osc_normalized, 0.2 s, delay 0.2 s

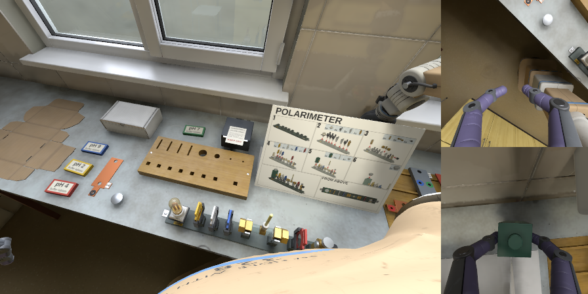R 342 -706 100, 19 -18 -97, -69 -72 0, 46, tips 0 -31 146, 0 31 146. L 275 328 262, -1 0 -100, 11 -99 0, 26, tips 0 21 146, 0 -21 146. Base. Head -22 52. Camera 87 -30 650, 57 -23 -79, -37 -93 0

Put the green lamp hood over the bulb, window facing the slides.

[0.072, 0.184, 0.219, 0.065, -0.026, -0.239, 0.51, 0.000, 0.000, 0.000, 0.000, 0.000, 0.000, 0.000, 0.000, 0.000, 0.000, 0.000, 0.000, 0.59, 0.000, 0.000, 0.000, 0.000, 0.000, 0.000, 0.000, 0.000, 0.000, 0.000, 0.000]
